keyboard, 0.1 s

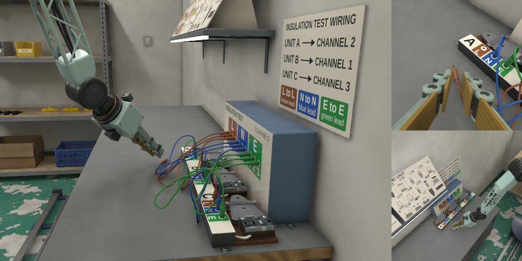R -136 344 1107, 45 67 59, 79 0 -61, 21. Base. Camera 404, 0 24 97, 100 -1 0

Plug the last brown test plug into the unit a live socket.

> d5 f5 w6
